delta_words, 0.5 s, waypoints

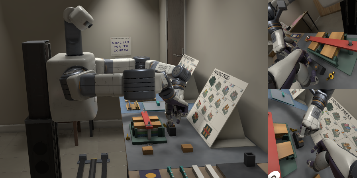R 164 440 1359, 0 100 0, 73 0 68, 15, tips 15 26 124, 15 68 126, 6 44 75, -10 40 66, -22 39 60. L 162 463 1486, -1 100 0, 43 0 90, 17, tips 17 -24 107, 17 -70 107, 6 -43 74, -10 -40 66, -21 -39 59. Base. Camera 1328, -1 21 98, 100 3 0

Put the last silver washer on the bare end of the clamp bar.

R right 0 close 1t500500500i500500500m500500500r500500499l500500500 L left 2 down 23 near 1 tipaway 0 open 1t500501500i500499501m500500500r500500500l500500500 B500500500
